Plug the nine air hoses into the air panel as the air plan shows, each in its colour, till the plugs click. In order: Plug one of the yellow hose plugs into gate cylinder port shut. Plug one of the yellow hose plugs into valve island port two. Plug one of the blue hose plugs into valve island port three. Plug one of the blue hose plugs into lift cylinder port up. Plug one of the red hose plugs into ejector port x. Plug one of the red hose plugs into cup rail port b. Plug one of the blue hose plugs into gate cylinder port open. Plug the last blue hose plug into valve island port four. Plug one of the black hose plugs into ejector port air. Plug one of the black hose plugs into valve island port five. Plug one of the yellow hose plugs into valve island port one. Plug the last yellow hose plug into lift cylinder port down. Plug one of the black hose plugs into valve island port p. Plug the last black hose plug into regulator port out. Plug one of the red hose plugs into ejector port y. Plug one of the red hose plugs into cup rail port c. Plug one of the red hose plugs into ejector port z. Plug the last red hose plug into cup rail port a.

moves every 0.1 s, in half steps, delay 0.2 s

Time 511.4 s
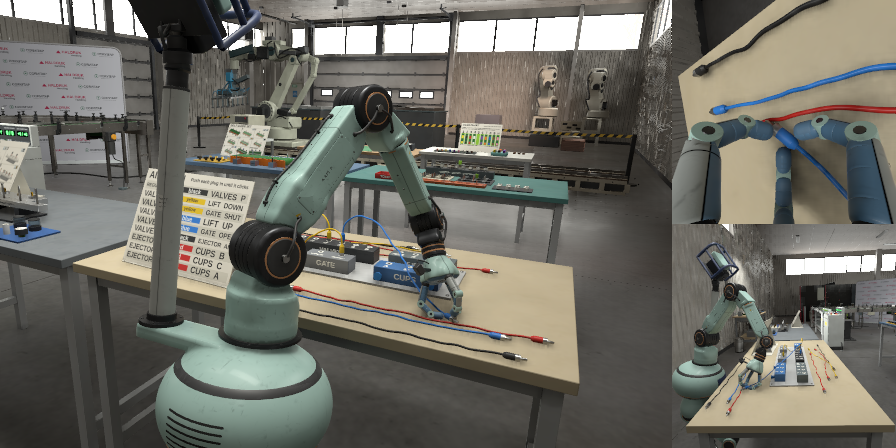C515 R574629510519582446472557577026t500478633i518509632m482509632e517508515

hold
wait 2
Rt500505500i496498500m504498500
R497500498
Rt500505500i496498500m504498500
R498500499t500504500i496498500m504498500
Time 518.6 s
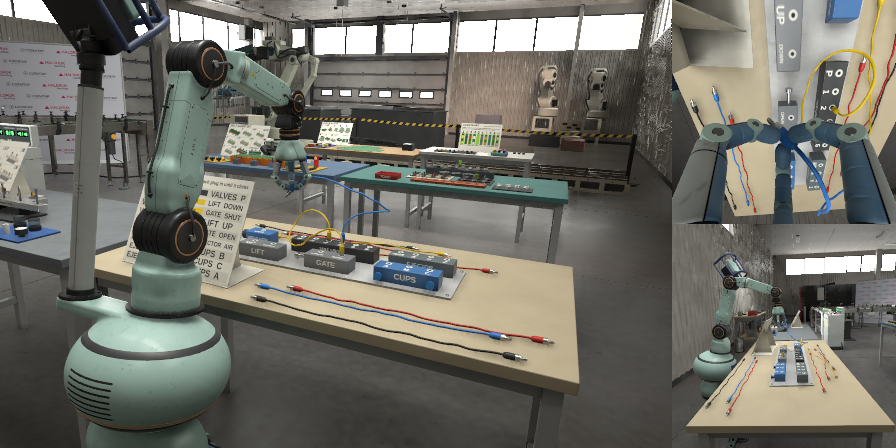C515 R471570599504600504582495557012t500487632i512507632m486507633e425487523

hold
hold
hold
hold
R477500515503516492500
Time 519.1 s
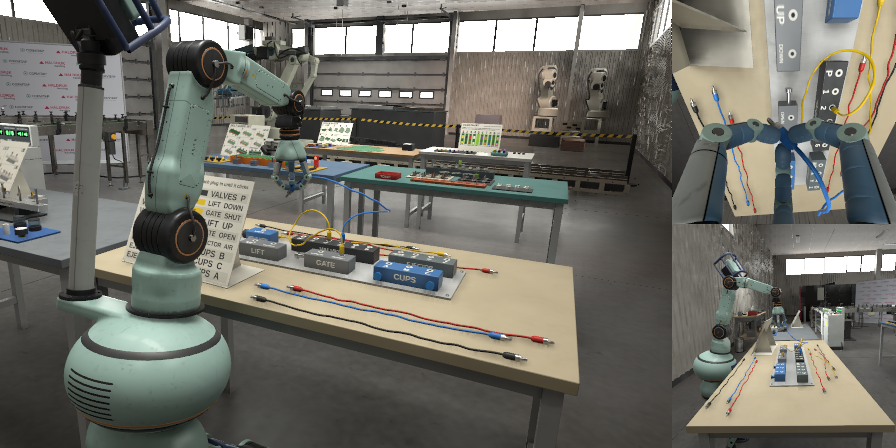C515 R471570599504600504582495557012t500487632i512507632m486507633e426487523

R453500530506532485500
R441500537508544479500
R443500538510550475500
R446502537509552474500
R448506534506552475500
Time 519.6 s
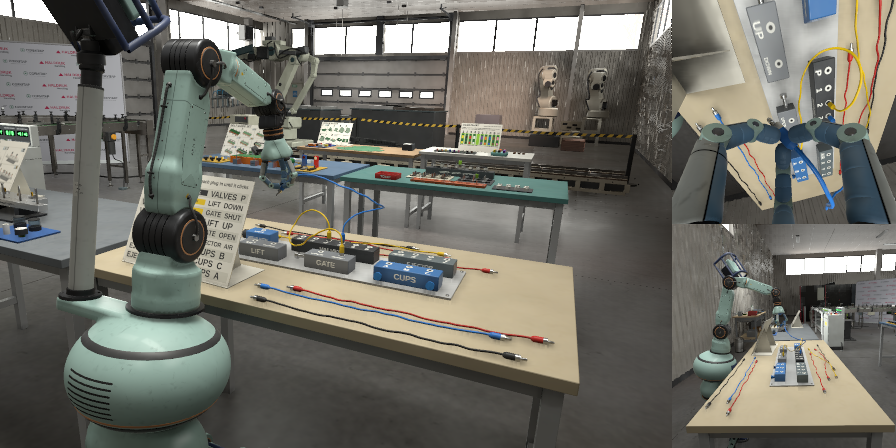C515 R460570606521598505593479529012t500487632i512507632m486507633e423487522

R451510534504552474500
R453516535502554474500
R454524533497554473500
R458532531494554474500
R462544529492554474500
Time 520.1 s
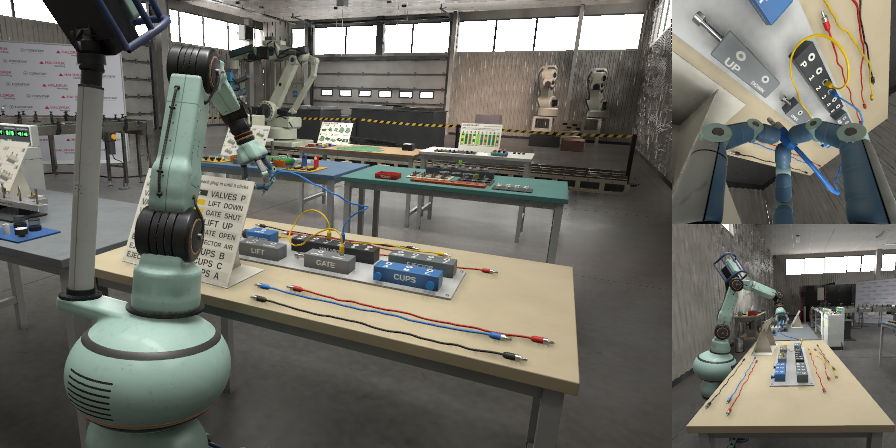C515 R448573615544589491588455482012t500487632i512507632m486507632e420492537

R466556527490552476500
R475572521488546479500
R482586514490538483500
R491586509494522491500
R496580502
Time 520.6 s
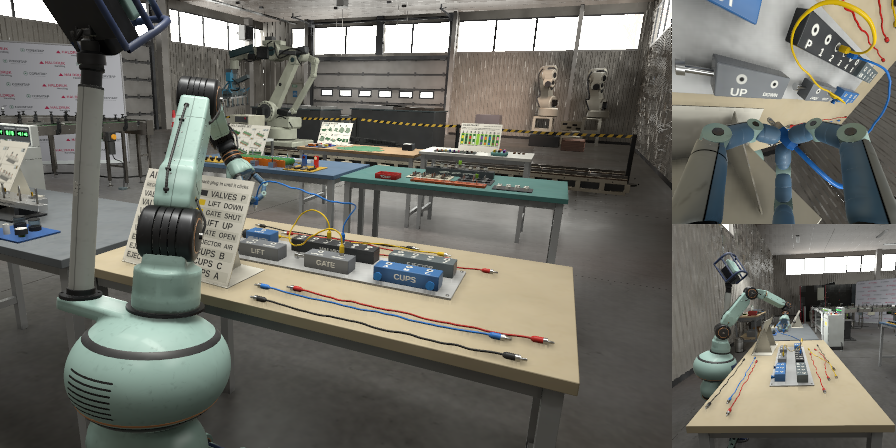C515 R440590620551577461561436453012t500487632i512507632m487507632e416509564

R500560497500500500500
R501542498
R500522500
R500506500
hold
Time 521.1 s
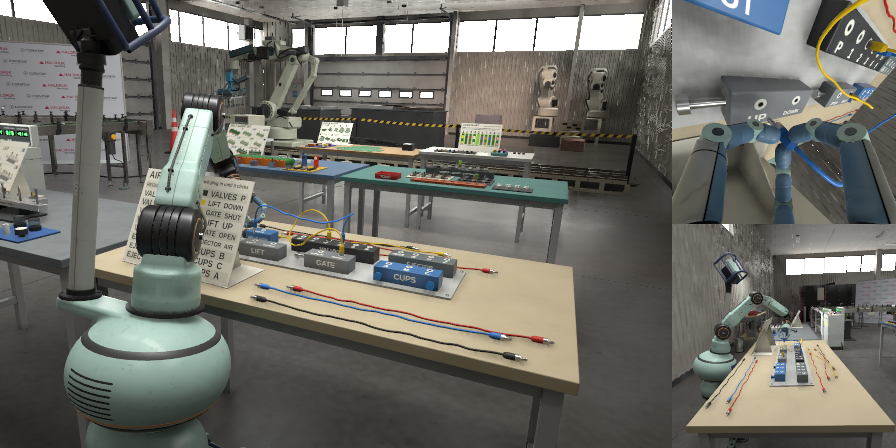C515 R439605620551575458558434452012t500487632i512507632m487507632e415515571

hold
hold
hold
hold
hold
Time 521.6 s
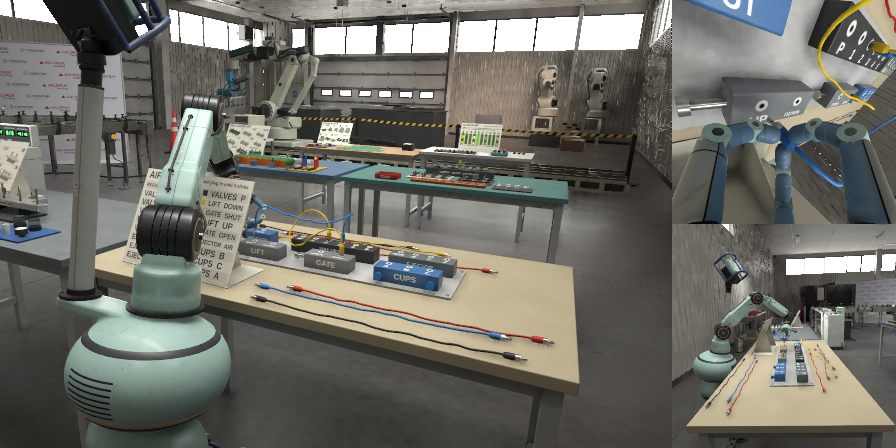C515 R439604620550576459558435452012t500487632i512507632m487507632e415515570

R498506503498500499500
R496512505497500498500
R497514508497500498500
R497512508496500499500
R496512505496500499500
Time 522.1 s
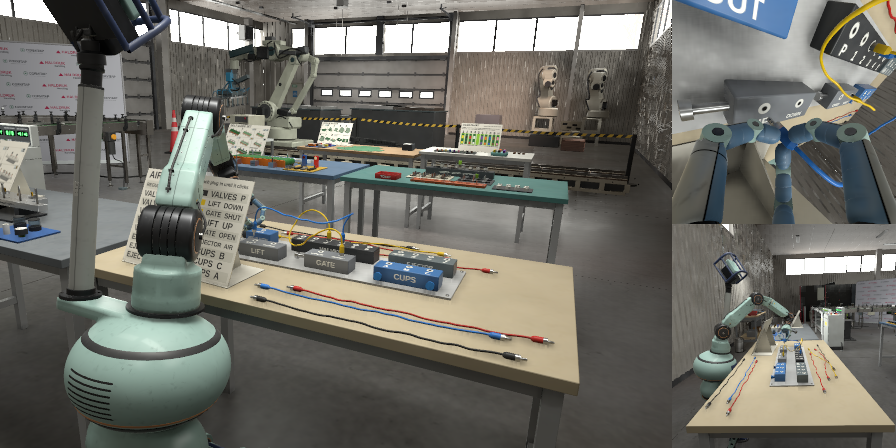C515 R439606621551574457558433453012t500487632i512507632m487507632e415518573

R496512505
R498508503498500499500i491498495
hold
hold
hold
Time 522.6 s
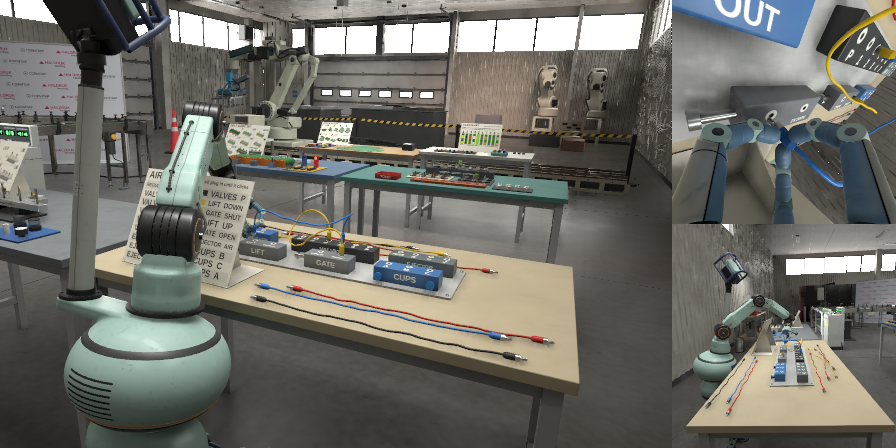C515 R438609622552573455557432455012t500487632i512507633m487507632e414521575

R504502498
R505504496503500500500
R508504496
R508504496503498500500
R504504498
R500504500
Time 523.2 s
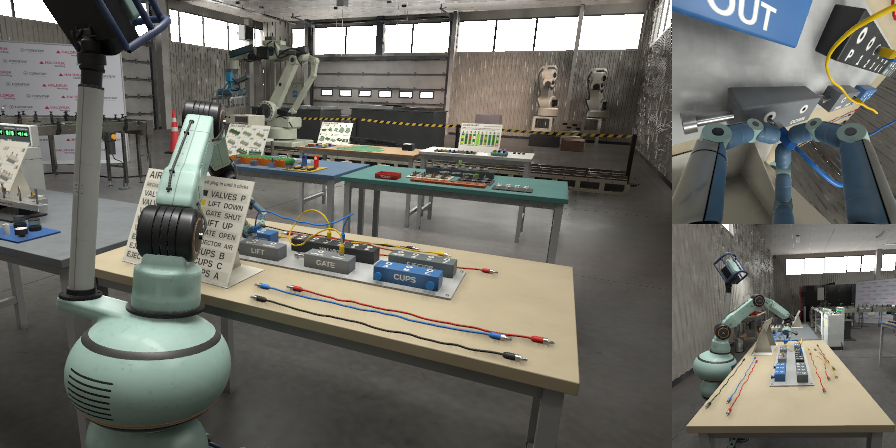C515 R439609622552574457557432454012t500487632i512507633m487507632e415519574

R500506500
R500506500
R500506500
R500498500t500504497i492496495m508496495
hold
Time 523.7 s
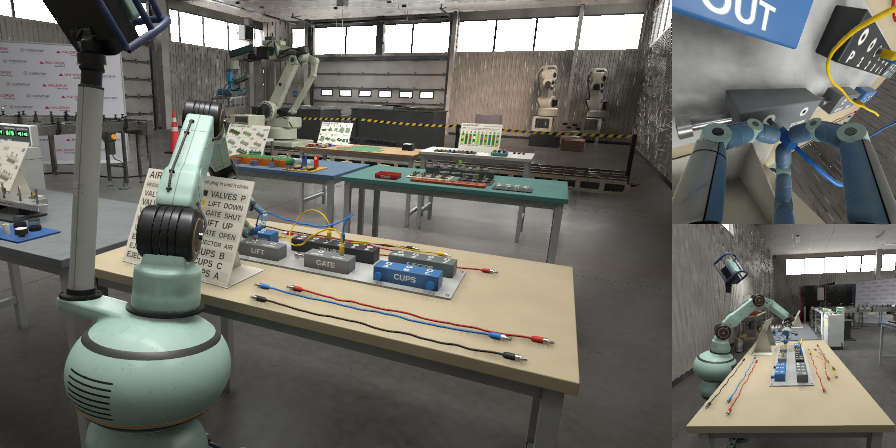C515 R440611621552574457557432454012t500487632i513507633m487507632e415520574

hold
Rt500501499
hold
Rt500500501m509498495
hold
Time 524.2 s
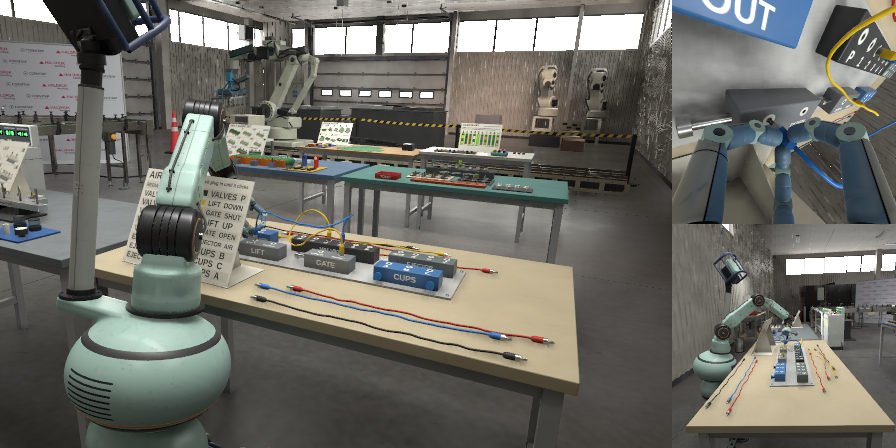C515 R440610621552574457557432454010t500489630i513506632m487506632e415520574

hold
Ri491498494m509498494
hold
R500502500m510499494
hold
R500504500t500499501
Rt500499502i491498494
hold
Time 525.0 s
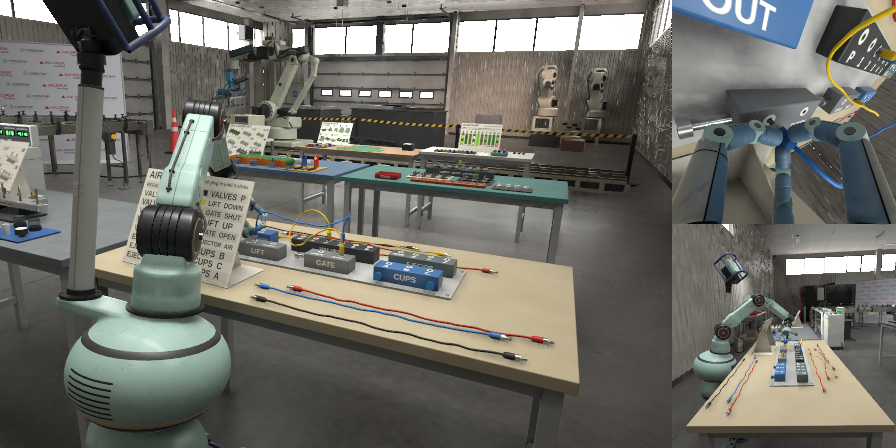C515 R440610621552574457557432454010t500489630i513506632m487506633e415520574

hold
R500496500
R500490500
R496492502i490498494
R492496504
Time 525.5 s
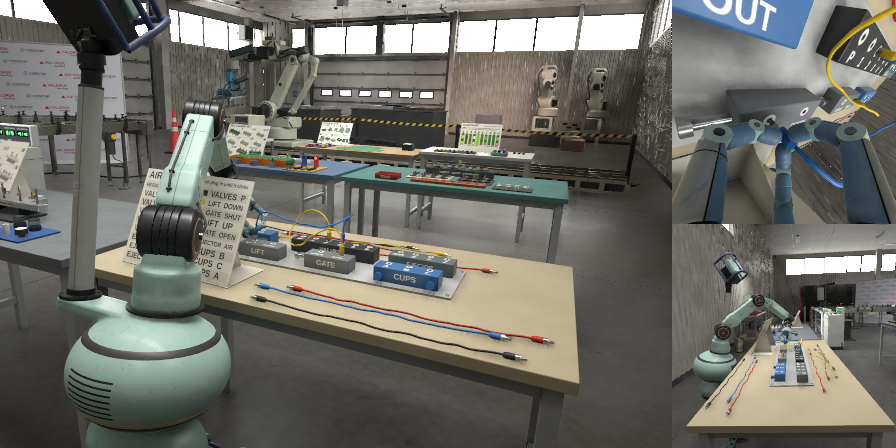C515 R440610621552574457557432454011t500488631i513506632m487506633e415520574

R491498506
R492500504t500499501
R494500501
Rm510498493
hold
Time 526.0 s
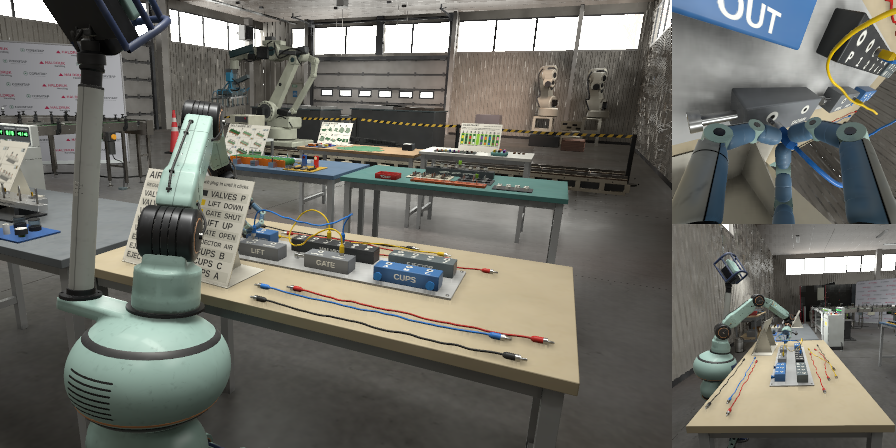C515 R438609622552574457557432454011t500488632i513506632m487506633e414520574

hold
R503500500i490499494
R505500496503500500500
R506500495504500501500
R506500495506500502500
R506502495504500501500
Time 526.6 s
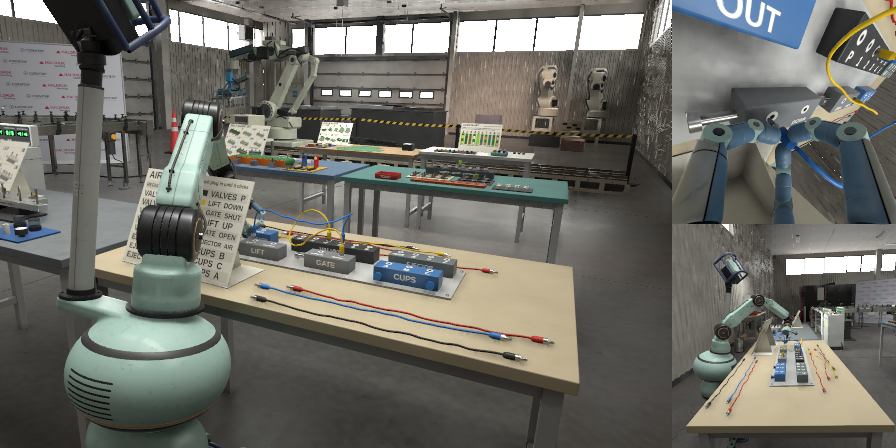C515 R438609622552574458557433453012t500487632i513506632m487506632e414519573

R504504498
Rm510499493
R500504500
R500504500
R500506500
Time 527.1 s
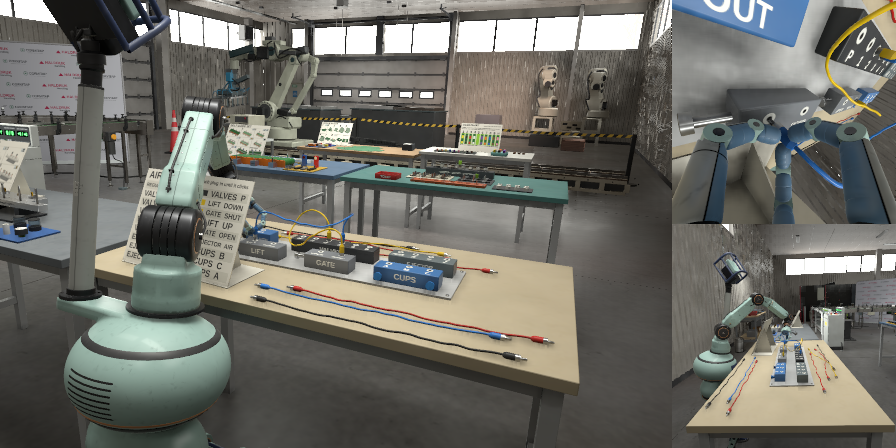C515 R439610621552575460558434451012t500487632i513506632m487507632e415518572

R500506500
R500500500
hold
hold
hold
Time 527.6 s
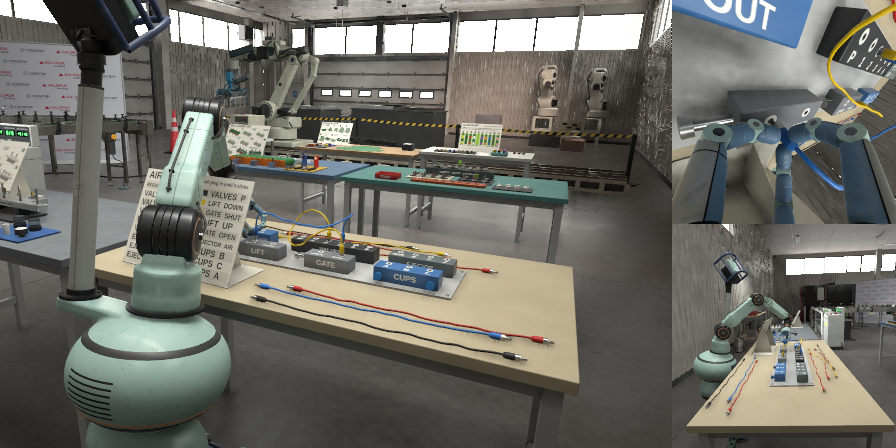C515 R439611621552575460558434451012t500487632i513507632m487507632e415518573

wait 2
Ri489498493m511498493
R497500500t500503499i486496491m514496491
R496502502t500503498
R496504502m515496490
R497506500i487497491m514497491
R497508500t500501500
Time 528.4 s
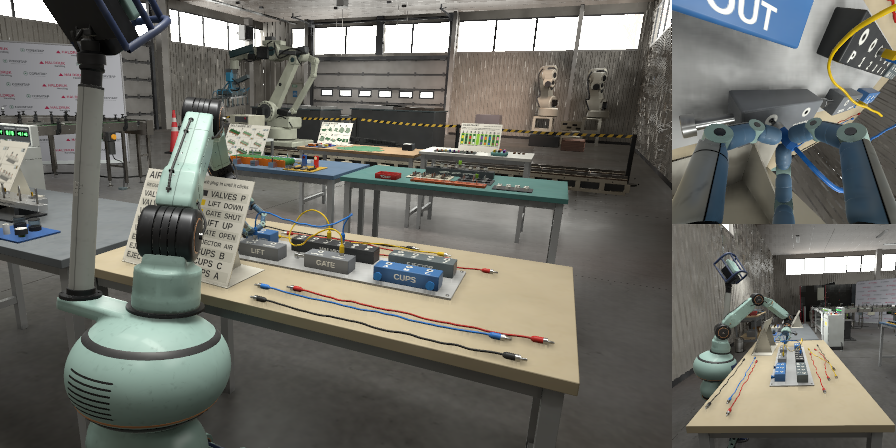C515 R439611621552575460557434451011t500489631i513507632m487507632e414518573

R499510502
R500510500t500500501
R500512500
R500510500
R500510500i486496491
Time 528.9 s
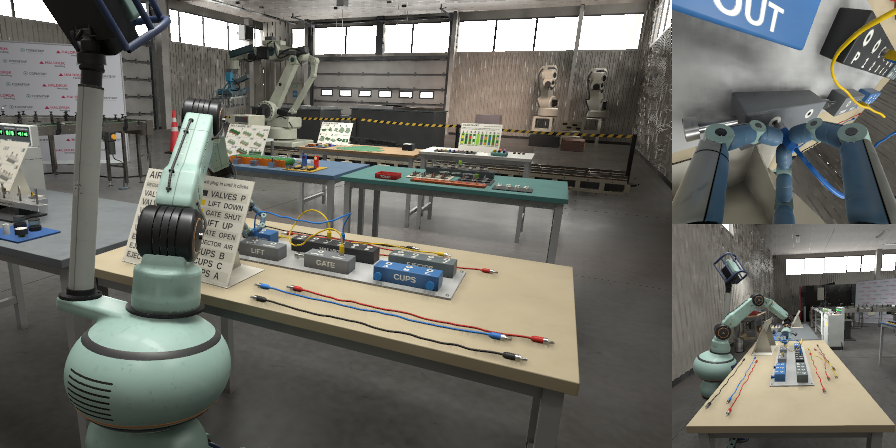C515 R439612621552575460557434451011t500490631i513508632m487508632e414519573

R500510500
R500500500
Rt500499500
hold
hold
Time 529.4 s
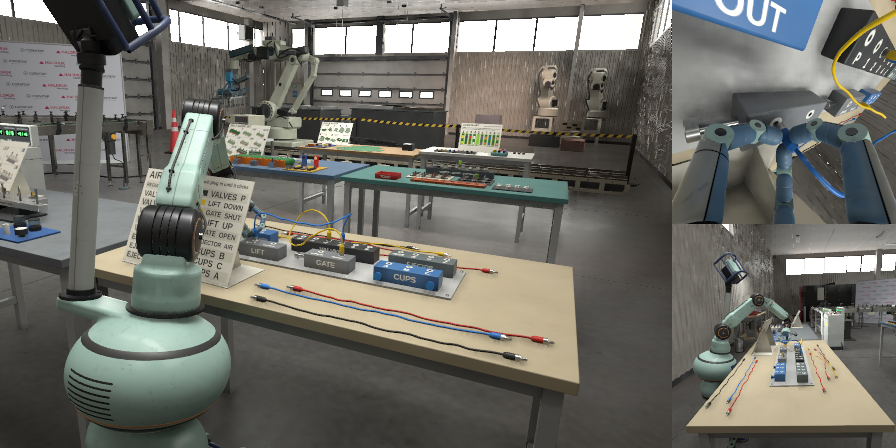C515 R439612621552575460558434451011t500489631i513508632m487507632e414519573

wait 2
Rt500504497i489494493m511494493
Rt500503497i491495494m509495494
Rt500497499i497498497m503499497
Rt500492502i503502500m497503500
Rt500490504i505504501m495504501
Ri506504501m495504501
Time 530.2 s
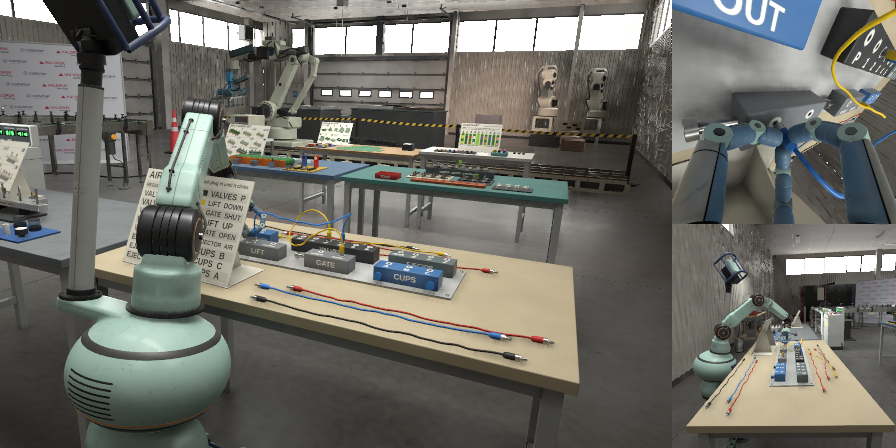C515 R439612621552575460558434451013t500487630i513507631m486507631e414519573

Rt500493503i504503501
Rt500493502i501501500m499501500
Rt500492502
Rt500492503
Rt500492504
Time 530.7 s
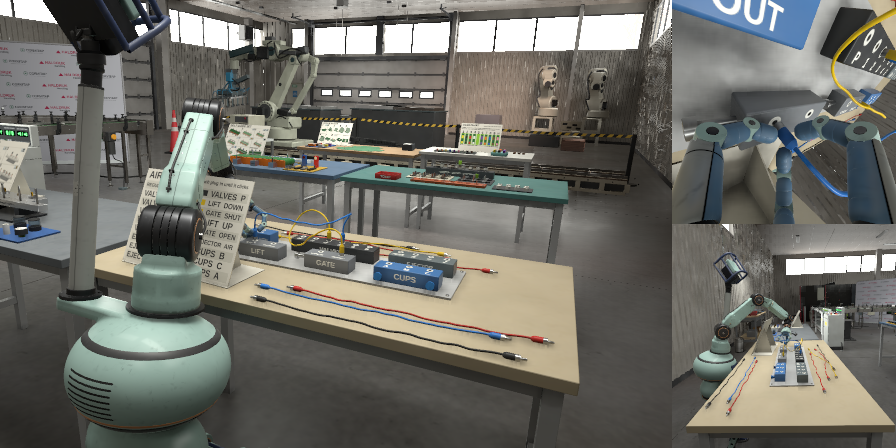C515 R439612621552576460558435451023t500483630i518511633m482510632e414518573

R500504503507500507500t500491504
R502502501520500524500t500491504
R504500498525500533500
R505496496527500537500t500500501
R505496496529500538500t500505499
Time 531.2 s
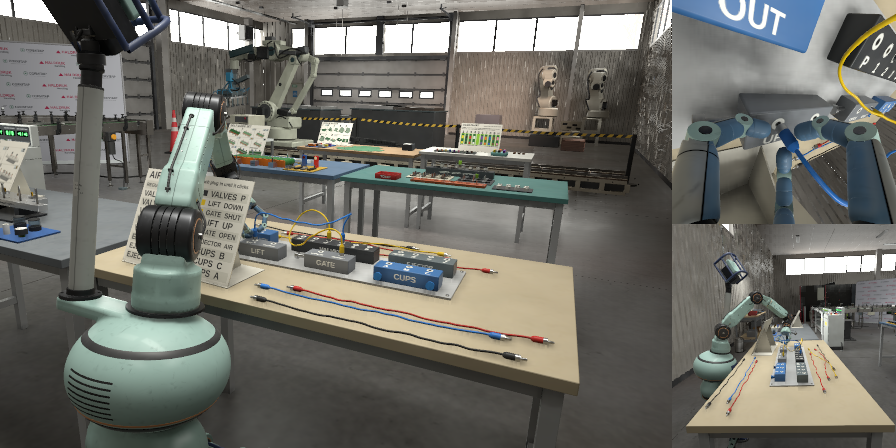C515 R439613622540587470566450444029t500474634i518511633m482510632e418512567

R504494498529500538500t500505498
R504494498529500538500t500504498
R505494496529500538500
R504494498522500528500
R503498500
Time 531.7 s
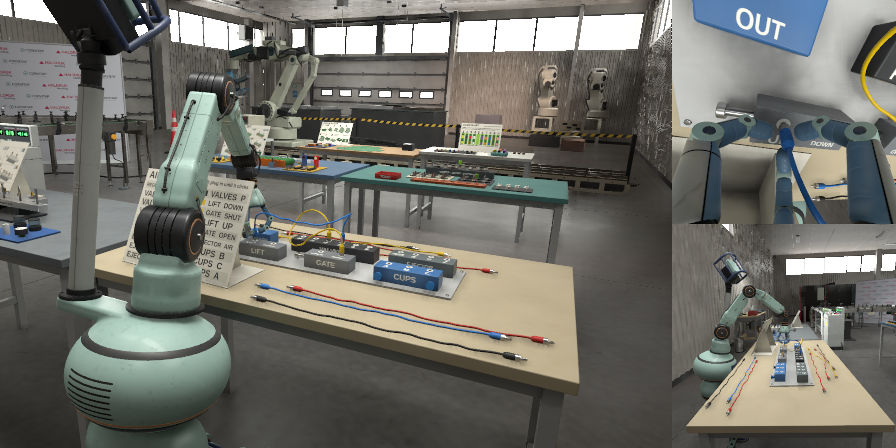C515 R439612621505600496577493436026t500479633i518511633m482511632e426501553

hold
hold
R500500500502500501500i499499500
Rt500504500i496497500m504498500
hold
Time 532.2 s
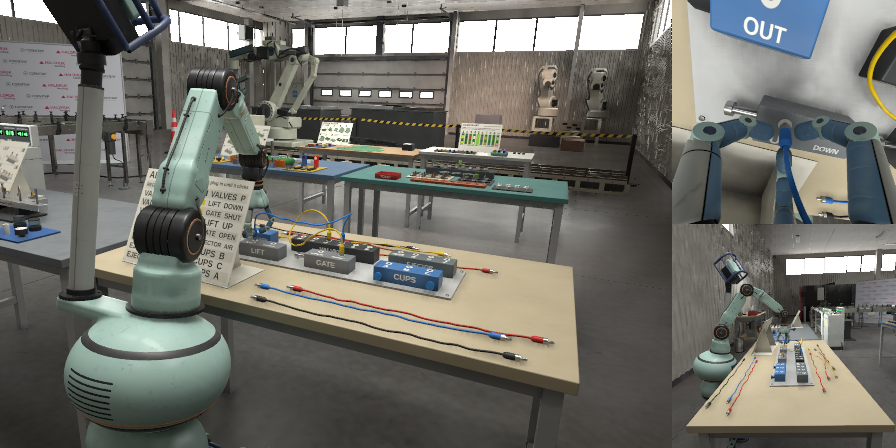C515 R439612622500600500577500436025t500479633i518511633m482511632e427500551

Rt500504500i496498500m504498500
Rt500504500i496498500m504497500
Rt500504500i496498500m504497500
Rt500504500i496497500m502499500
Rt500504500i500500499m499501500
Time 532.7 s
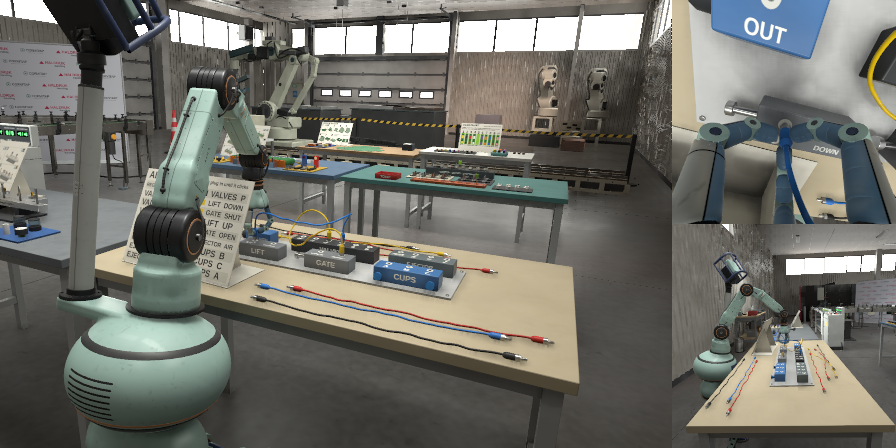C515 R439612622500600501577500436013t500485633i513507633m487507633e427499551

Rt500504500i500501499
R500500500t500502498i494497496m506497496
Rt500506494i486492490m514492490
Rt500511491i481489485m520488484
Rt500512491i481490485
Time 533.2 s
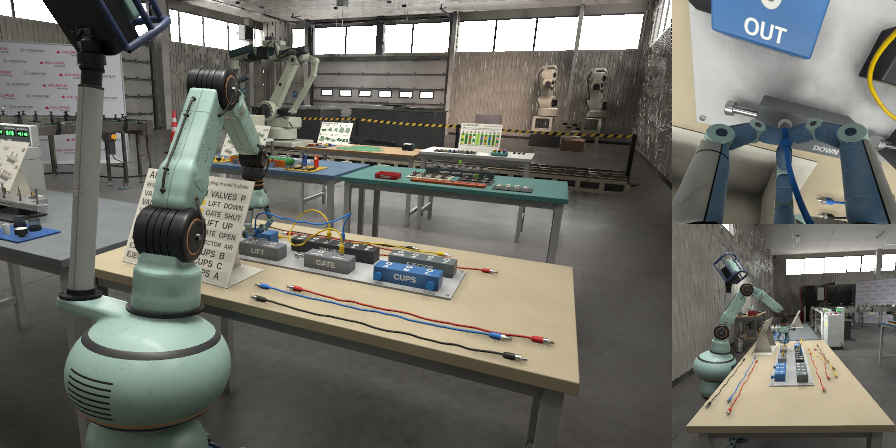C515 R439612622500600501577500436009t500489632i511506632m487507632e427500551

hold
Rt500508494i486493490m515493490
R500502500
R500506500
R499512502i485493489m515493489
R497516500t500510493i483492487m517492487
R498518499t500511492i482491486m519491485
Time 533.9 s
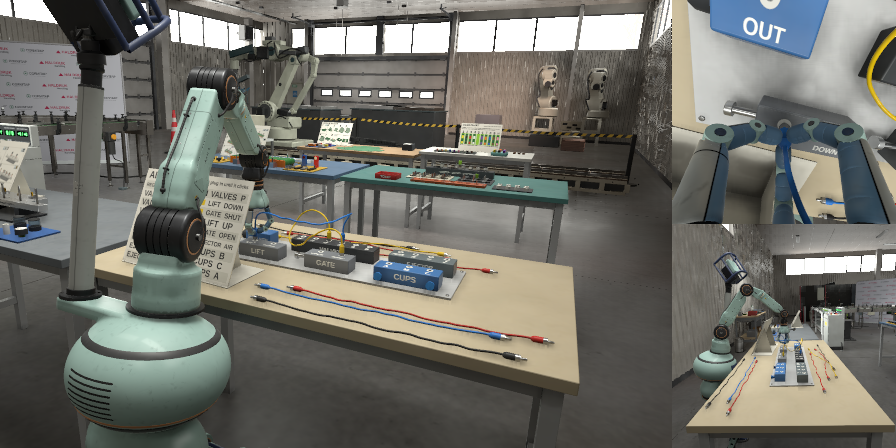C515 R439612622500600501577500436009t500489631i511506632m488506632e427500551

R500520500i481491485m520490485
R500524500m519490485
R498526499t500512492i481490485
R498522499
hold
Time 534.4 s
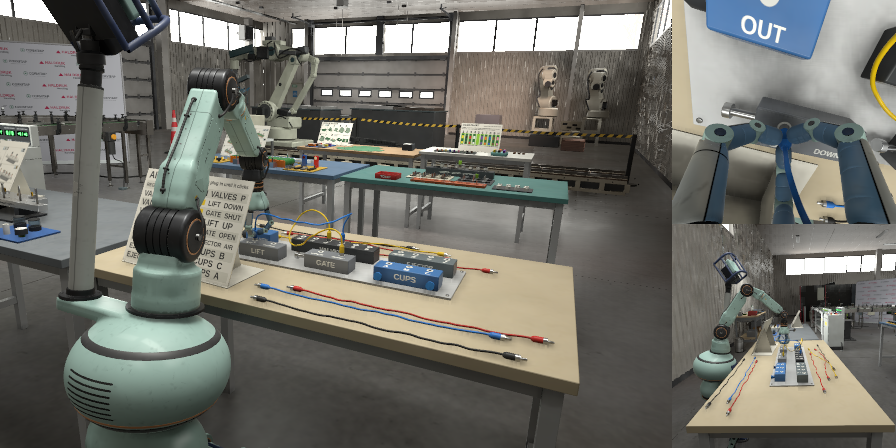C515 R439614622500600501577500436009t500489631i511506632m488507632e427500552

hold
R498518499t500508494i486492490m514492490
R498516499t500502499i495497498m505497498
R498514499t500499500i501500500m499500500
R498510499t500497500i503502500m497502500
R500504500t500494500i505504500m495503500
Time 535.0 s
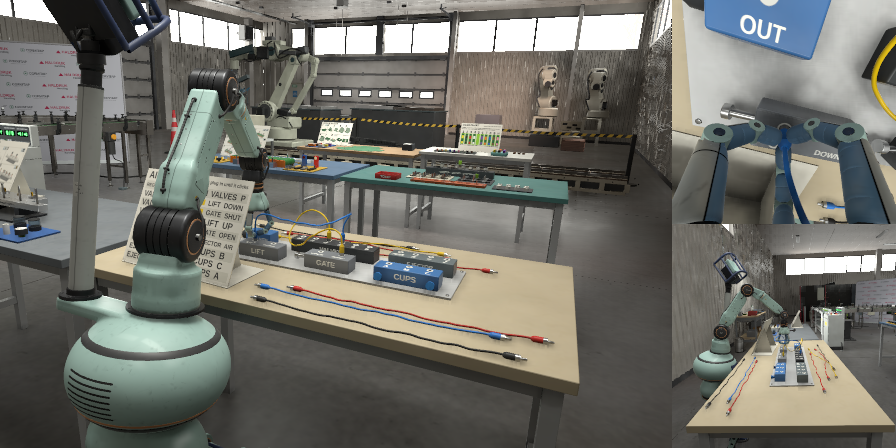C515 R439614622500600501577500436010t500488631i512505632m487506631e427500552

R501496498t500487502i509507501m490507501
R501480498t500489502m493505501
R500460500t500493501m496503501
R500438500i502501500
R500422500
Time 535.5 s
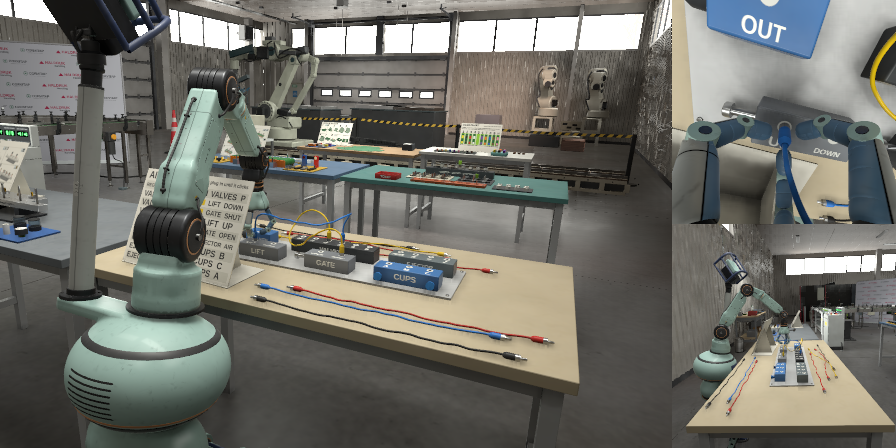C515 R439610622500600501577500436033t500476632i521512633m479512632e427499550

R501404498
R506390492500500503500
R519386474504498505500
R534396453506494509500
R550422430506492512500
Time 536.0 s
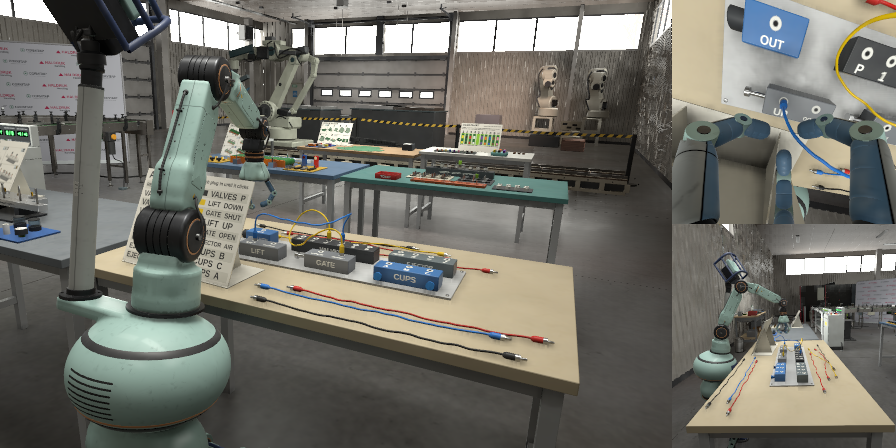C515 R441583619498600503577503437034t500475632i522512632m479512632e425492537

R562450414508492513500
R570474403509492514500
R572492397509492514500
R576500395508492516500
R574502398508492516500
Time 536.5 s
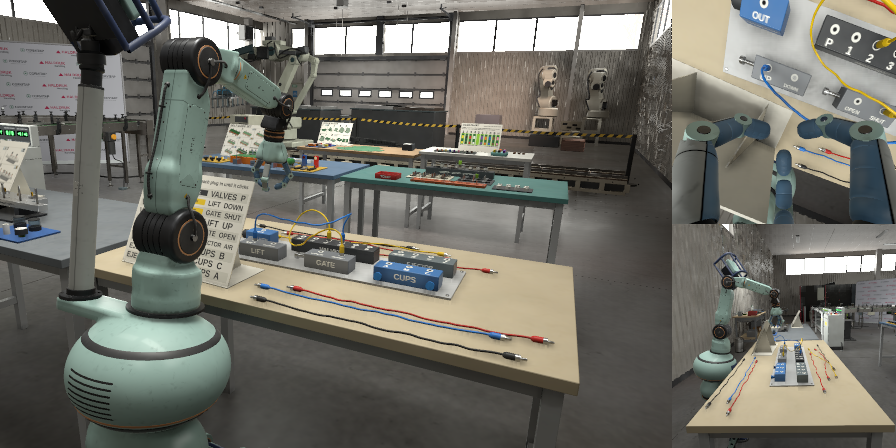C515 R457570596485598511581519444034t500475632i522512632m479512632e422486518

R574502398508492516500
R575502396508492516500
R576504399507490517500
R575506396507490517500
R573514400505492516500
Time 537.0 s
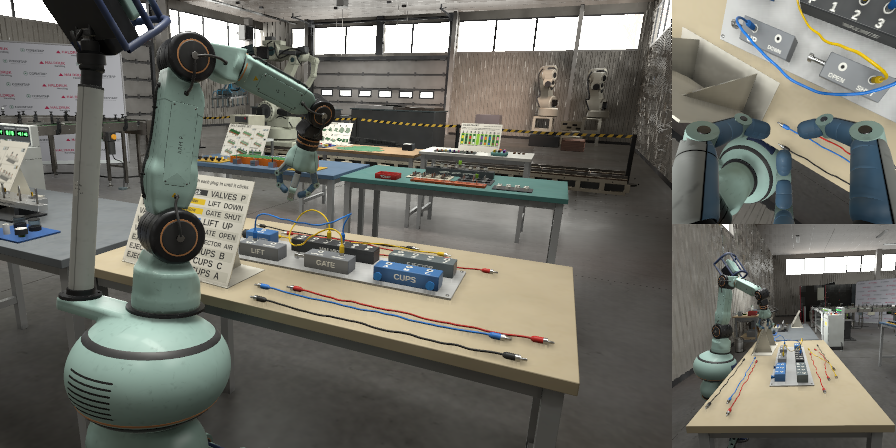C515 R477570568468593519580537453034t500475632i522512632m479512632e424486517

R568530399505492516500
R551564416505492516500
R529596437504492515500
R502614470503492512500
R482620494503494510500
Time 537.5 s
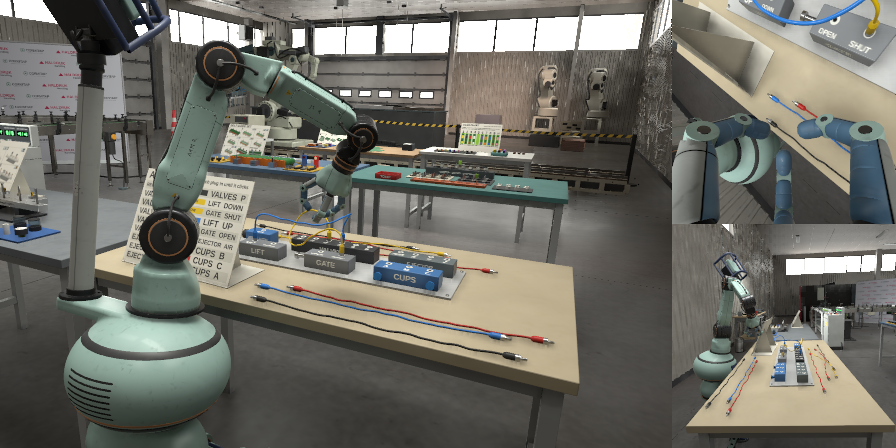C515 R491583544453585523576553462034t500475632i522512632m479512632e444491519

R471620509501496506500
R471610513
R472598512
R476580510
R483558507
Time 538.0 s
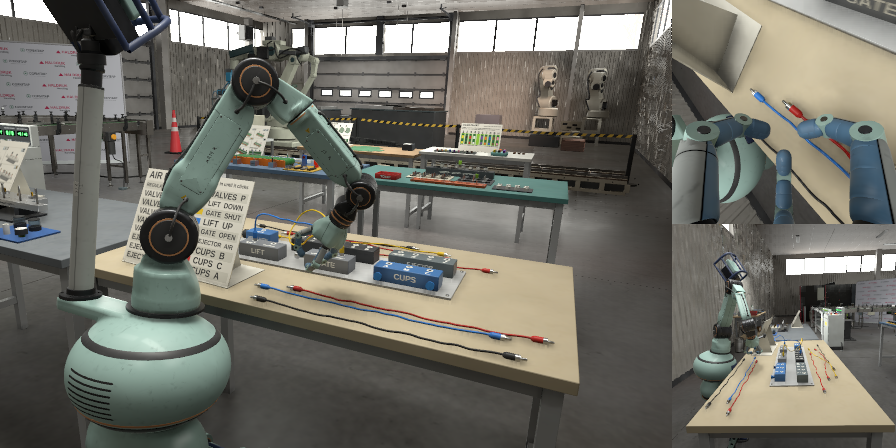C515 R484614546447582523574557466033t500475632i522512632m479512632e459499524

R488540506
R493522503
hold
hold
hold
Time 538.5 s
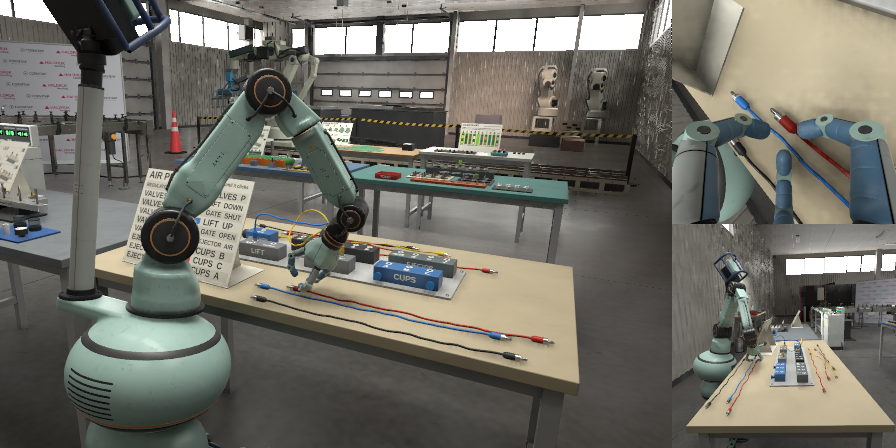C515 R482623547448582523575557466033t500475632i522512632m479512632e463502526

R499500502t500502500i498499499m502499499
R498504503t500507497i491495495m508495495
R495506504502500501500t500503499i496498498m503498498
R494508505t500507497i491495495m509495495
R494508505t500499501i500500501m500500501
R492508504t500504499i494497498m506497498
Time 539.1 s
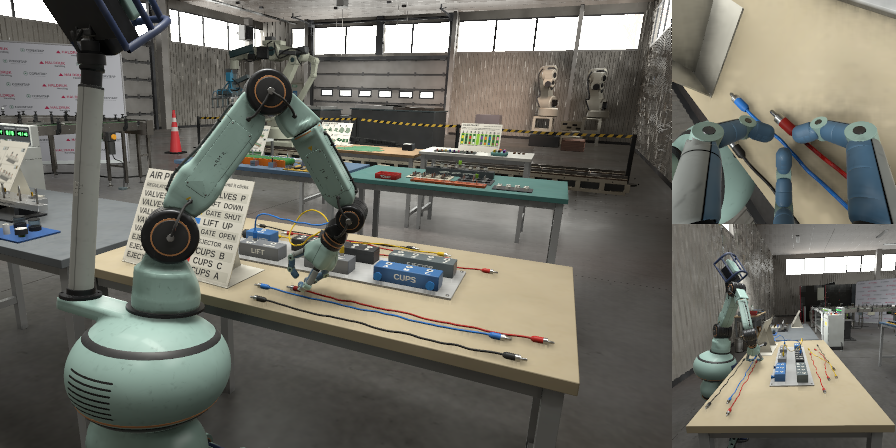C515 R481624548448582523574557466021t500480630i516509629m484509629e463502526

R493508503t500497502i505503504m495503504
R495508504t500498502
R494508505
R494506505503500500500
R496504505
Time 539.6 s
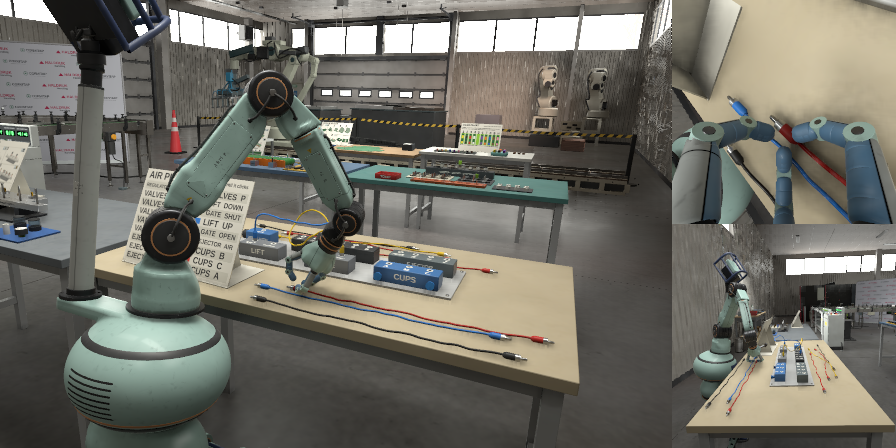C515 R479626549448582523574557466025t500479632i518510632m482510632e464503527

R503502507
R505502511
R505500511
R505500511
R503500510
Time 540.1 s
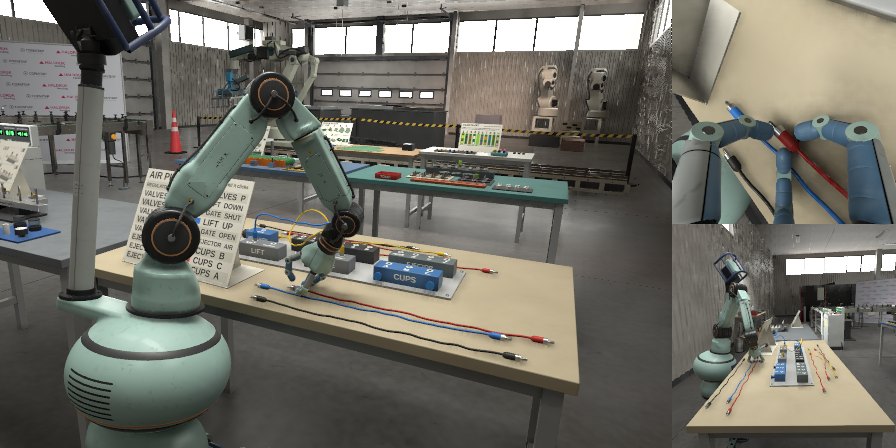C515 R479627551448582524575558467027t500479633i518511632m481511632e464504528

R503500510
R505500511
R505500511
R506500509
R506500509
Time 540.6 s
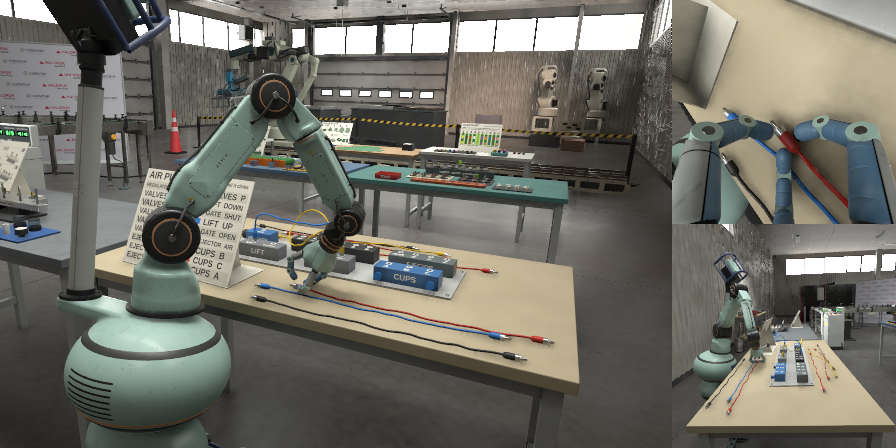C515 R480627554448582524575558467027t500479633i518511632m481511632e465504529

R505500511
hold
R500504500
R498506496
R500508497
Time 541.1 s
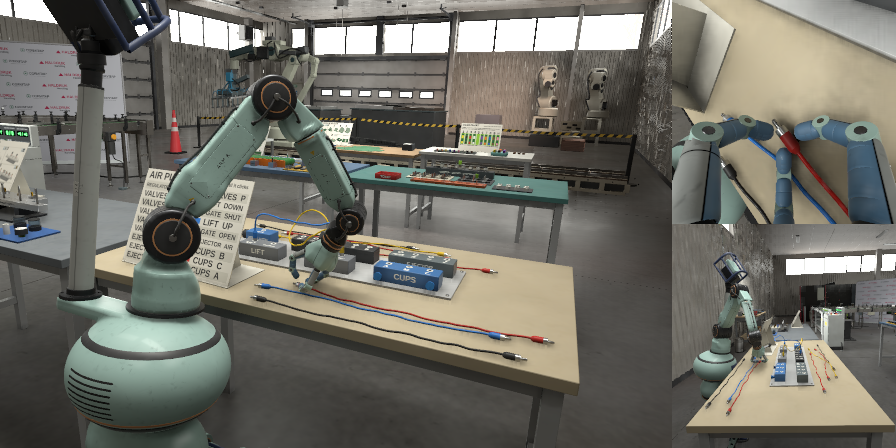C515 R481627556448582524575558467027t500479633i518511632m481511632e465505530

R498510499m500500501
R500498500
Rm500502502
R497500500
Rm499502501
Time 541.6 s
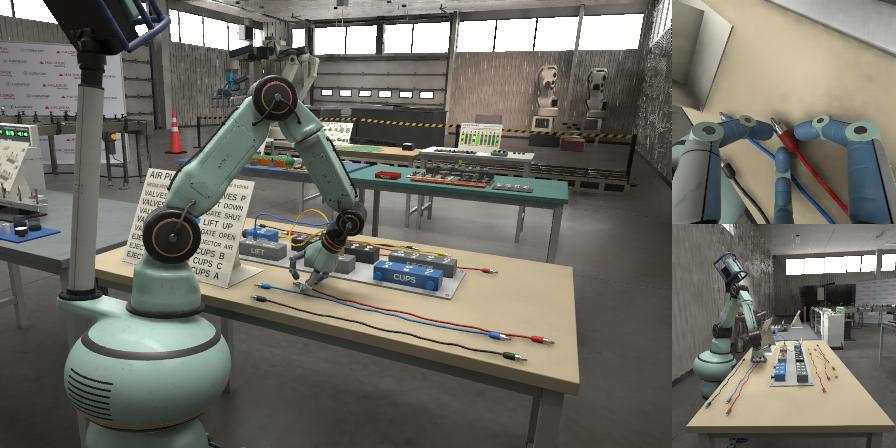C515 R481628555448582524575557466026t500479633i518511632m482510633e465505530

hold
hold
hold
R500500500500504500500t500505500i496498500m504498500
R503500500500512500500m504497500
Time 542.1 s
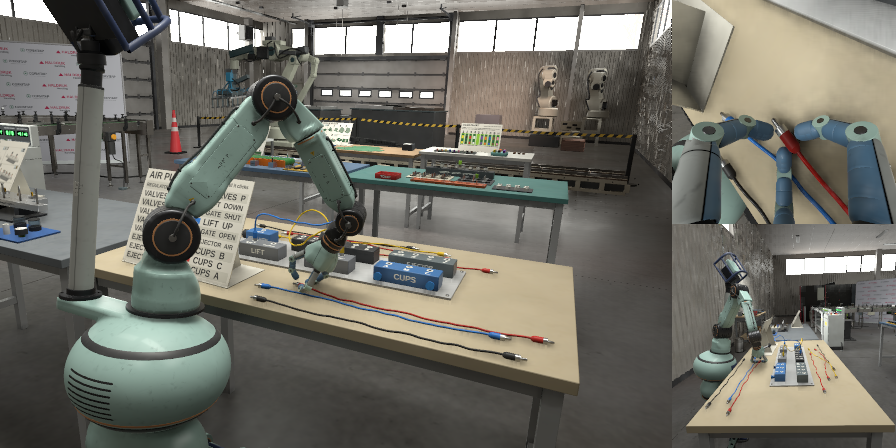C515 R481628555448582524575557467026t500479633i518511632m482511633e465505530

R504502498500518500500m505497499
R505502496500522500500t500504500i496498500m505497499
R504500498500518500500t500504500i496498500m505497500
Rt500504500i496498500
Rt500504500i500501500m500501500
